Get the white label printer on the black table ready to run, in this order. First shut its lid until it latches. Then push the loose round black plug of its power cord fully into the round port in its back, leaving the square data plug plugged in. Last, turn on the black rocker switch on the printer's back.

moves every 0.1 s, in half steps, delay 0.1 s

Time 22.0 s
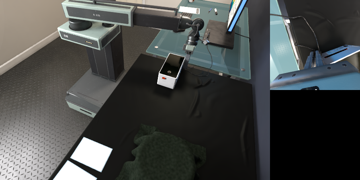C549 R582670447489594468461466414009e565607474

R500500500
R501500499
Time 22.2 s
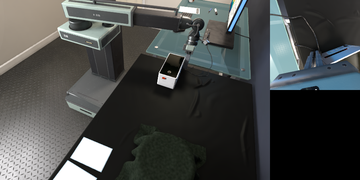C549 R582670447488594468461466414009e565607474

hold
hold
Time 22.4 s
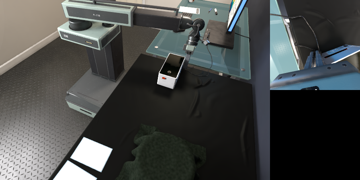C549 R582670447488594468461466414009e566607474

hold
hold
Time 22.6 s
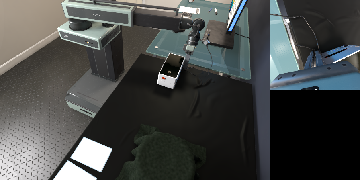C549 R582670447488594468461466414009e566607474

hold
hold
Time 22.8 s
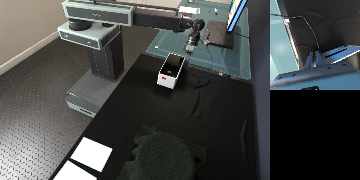C549 R582670447488594468461466414009e566607474

hold
hold
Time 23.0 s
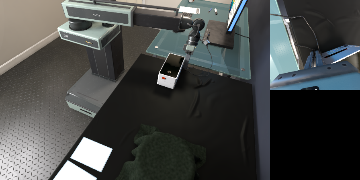C549 R582670447488594468461466414009e566607474

hold
hold
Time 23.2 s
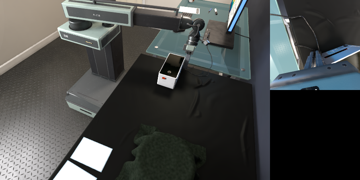C549 R582670447488594468461466414009e566607474

hold
R501500499499500499510
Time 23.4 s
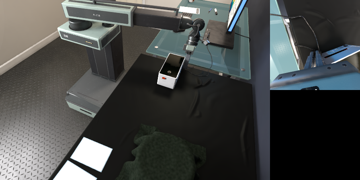C549 R582670447488594468461466414009e566607474

R501500499499500499505
hold
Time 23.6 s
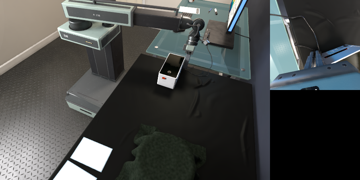C549 R582670447488594468461466414009e566607474

hold
hold
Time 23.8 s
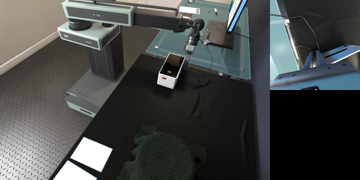C549 R582670447489594468461466414019e565607474

hold
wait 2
R500496500
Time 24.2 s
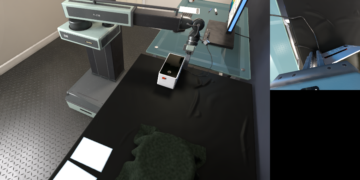C549 R582670447489594468461466414014e565607474

R500486500e501486501
R500476500e501478501
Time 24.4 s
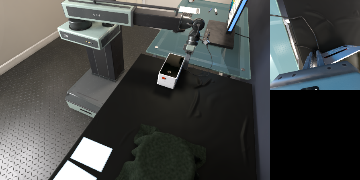C549 R582669447489594468461466414014e565607474

R500478500e501478501
hold
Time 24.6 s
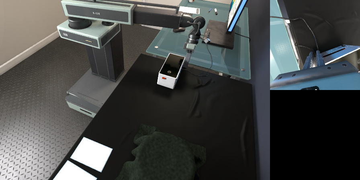C549 R582667447489594468461466414014e566604474

R500498500
hold
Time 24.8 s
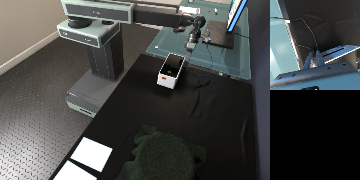C549 R582666447489594468461466414014e566603474

hold
R500498492499500501500
R498496482499498504500
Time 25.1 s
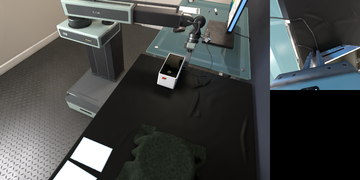C549 R582666447489594468461466414014e566603474

R497494466496498507500
R494494449497498509500
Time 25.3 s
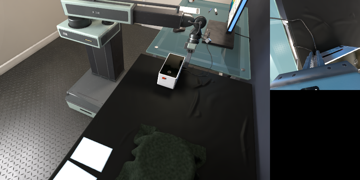C549 R582666444487593467463464414014e566603473

R485498435502494510500
R475500425507492510500
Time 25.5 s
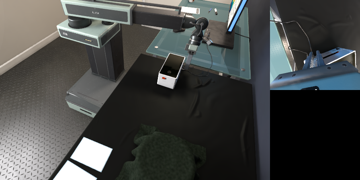C549 R581665438484593466465462414014e568603468

R471508421516492507500
R470514423521492501500
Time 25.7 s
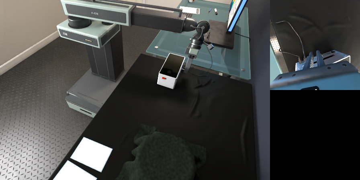C549 R578666429482593469469465412014e567603460

R470516423528490497500
R470514425530490495500
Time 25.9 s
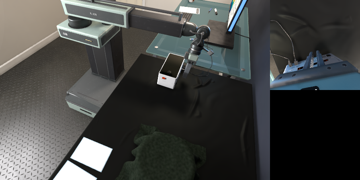C549 R575667421483596478472473408014e564603448

R471510432528490494500
R473506445523492494500
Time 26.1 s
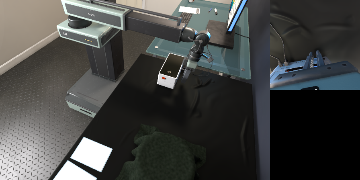C549 R572669412485598489475485404014e560603434

R473502465516494496500
R474500483510496496500
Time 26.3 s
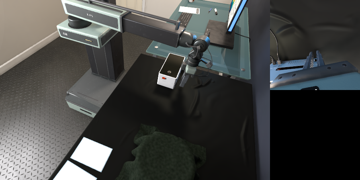C549 R569670407487599496478493403014e556603423

R482500496504498499500
R487500502
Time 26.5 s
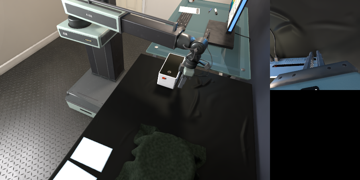C549 R566670406489599499479497402014e553603419

R490500504
R492498503
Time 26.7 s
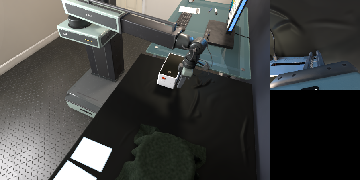C549 R565670406488599499479497402014e551603419

R494498503
R492500503
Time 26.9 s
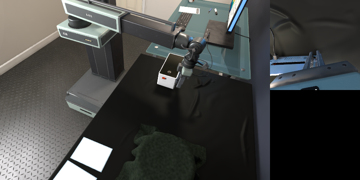C549 R564670407489599499479497402014e550603420

R497500500
R501498499
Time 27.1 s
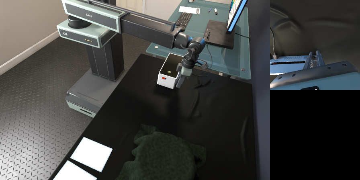C549 R564670407489599499479497402014e550603420

R510498496
R515500493
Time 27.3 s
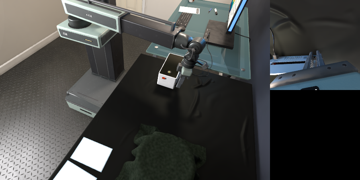C549 R564670406489599499479497402014e550603420

R517500491
R515500493
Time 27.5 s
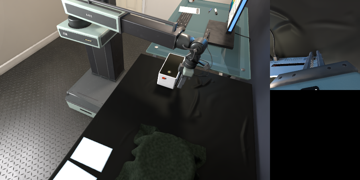C549 R566670406488599499479497402014e552603419

hold
hold
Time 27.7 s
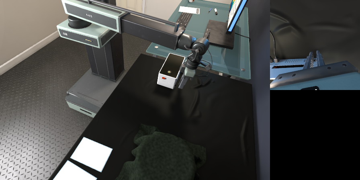C549 R568670405488599499479497402014e554603418

hold
R500496500
R500486500e500486497
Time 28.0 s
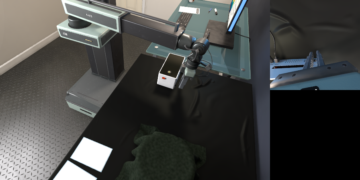C549 R568670405488599499479497402014e554603418

R500474500e500474497
R500460500e501464499
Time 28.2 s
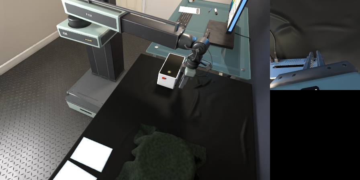C549 R568668405488599499479497402014e554600418

R500450500e503458497
R500444500e504456499
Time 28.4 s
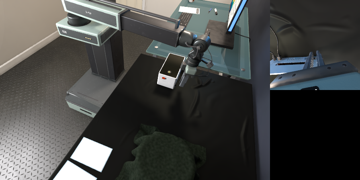C549 R568665405488599499479497402014e554598418

R500444500e504456499
R500444500e501458499
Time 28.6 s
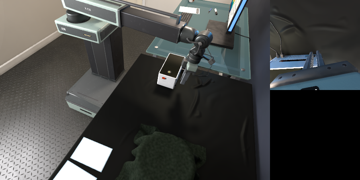C549 R568658405488599499479496402014e555590418

R500444500e501458499
R500442500e501458499
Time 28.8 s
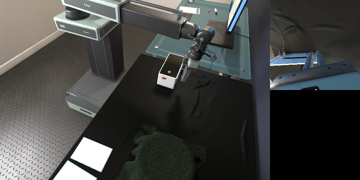C549 R568653405488599499479496402014e555585418

R500442500e501458499
R500444500e500458497
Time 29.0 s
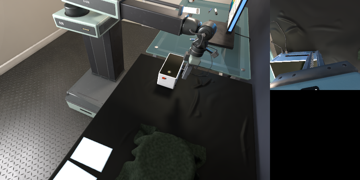C549 R568649405488599499479496402014e555583418

R500444500e500458497
R500446500e500458497
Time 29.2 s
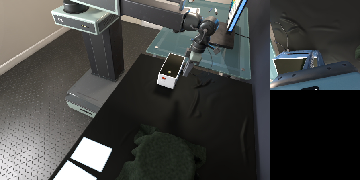C549 R568644405488599499479496402014e555578418

R500452500e497458497
R500464500e496464499
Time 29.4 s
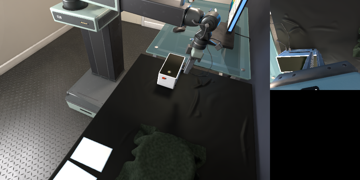C549 R568638405488599499479496402014e554570418

R500482500e497482497
hold
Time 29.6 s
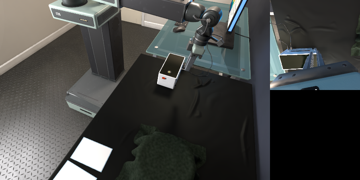C549 R568635405488599499479497402014e554568418

hold
R500500500500500500540
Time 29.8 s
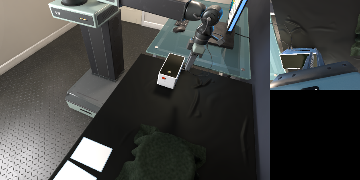C549 R568635405488599499479497402014e554568418

R500500500500500500540
R500500500500500500540
R500500500500500500540
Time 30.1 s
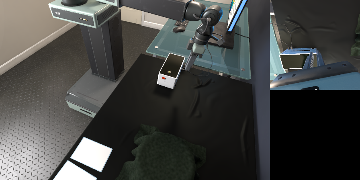C549 R568635405488599499479497402014e554568418

R500500500500500500540
R500500500500500500540
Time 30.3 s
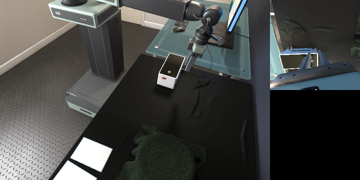C549 R568635405488599499479497402054e554568418

R500500500500500500540
R500500500500500500540
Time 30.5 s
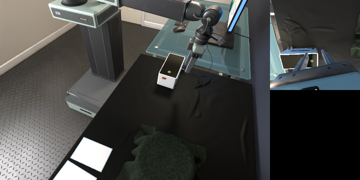C549 R568635405488599499479497402054e554568418

R500500500500500500540
R500500500500500500517
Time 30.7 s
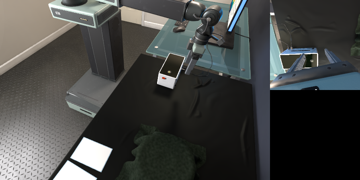C549 R568635405488599499479497402093e554568418

hold
hold
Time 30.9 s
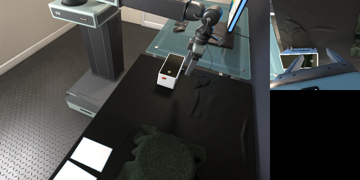C549 R568635405488599499479497402094e554568418

hold
hold
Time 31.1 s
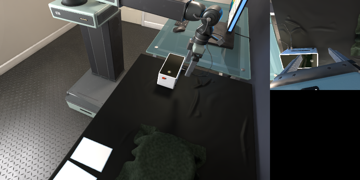C549 R568635405488599499479497402110e554568418

hold
hold
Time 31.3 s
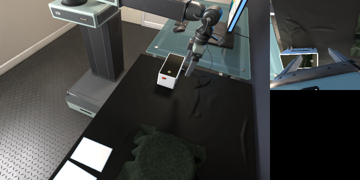C549 R568635405488599499479497402110e554568418

hold
hold
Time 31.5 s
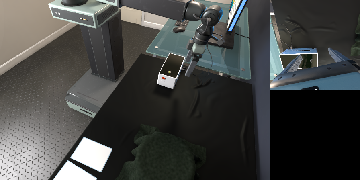C549 R568635405488599499479497402110e554568418

hold
hold
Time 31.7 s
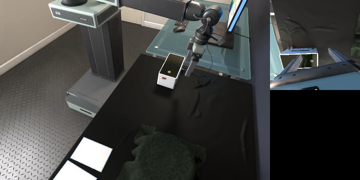C549 R568635405488599499479497402110e554568418

hold
hold
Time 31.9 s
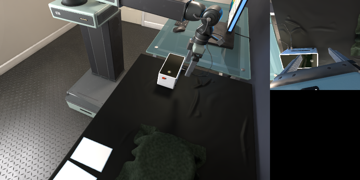C549 R568635405488599499479497402110e554568418

done
